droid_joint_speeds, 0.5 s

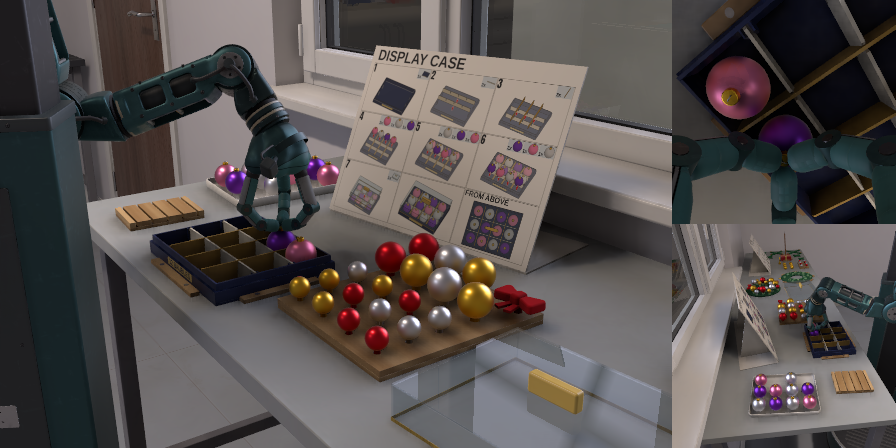R joints 87 2 107 -24 -77 -143, 51 -363 49, 0 0 -100, 59 81 0, 7, tips 0 -11 136, 11 6 136, -10 6 136. Torso joints 713. Base. Camera -1078 -404 449, 94 -3 -33, -4 -100 -3

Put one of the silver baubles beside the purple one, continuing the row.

[0.00, 0.01, 0.08, 0.01, -0.08, -0.03, 0.87, 0.000, -0.010, 0.000, 0.009, 0.005, 0.000, -0.009, 0.005, 0.000, 0.000, 0.000, 0.000, 0.000]
